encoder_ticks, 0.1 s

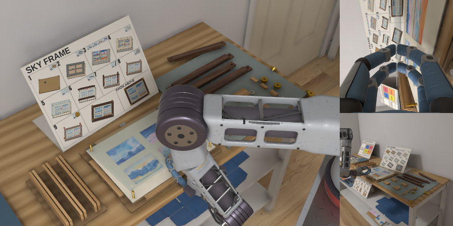R joints -25 83 125 -132 105 20, 671 32 879, 93 -35 -9, -8 2 -100, 0, tips 19 -5 146, 18 6 146, -18 6 145, -18 -5 146. Torso joints 560. Base. Camera 273 749 1919, 35 -60 -72, -86 -50 0
1759,2996,3474,546,3240,2280,0,19,-5,146,18,6,146,-18,6,145,-18,-5,146,560,0,0,2048

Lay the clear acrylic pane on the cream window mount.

1756,2982,3490,534,3202,2283,0,19,25,124,18,-35,115,-18,-31,119,-18,37,110,560,0,0,2048
